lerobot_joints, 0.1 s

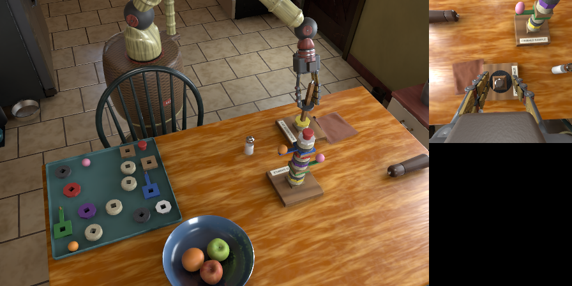R joints -31 32 26 66 -27 44 68, 741 323 169, 39 -14 -91, -33 -94 0, 57. Torso joints 166. Base. Camera 1381 -678 1130, -53 43 -73, 63 78 1
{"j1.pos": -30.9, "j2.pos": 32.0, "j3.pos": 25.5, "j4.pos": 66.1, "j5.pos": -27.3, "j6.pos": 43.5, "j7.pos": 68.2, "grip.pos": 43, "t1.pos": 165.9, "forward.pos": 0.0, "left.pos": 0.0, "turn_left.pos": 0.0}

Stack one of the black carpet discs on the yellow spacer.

{"j1.pos": -30.9, "j2.pos": 33.8, "j3.pos": 27.4, "j4.pos": 65.9, "j5.pos": -29.2, "j6.pos": 40.2, "j7.pos": 70.7, "grip.pos": 36, "t1.pos": 165.9, "forward.pos": 0.0, "left.pos": 0.0, "turn_left.pos": 0.0}
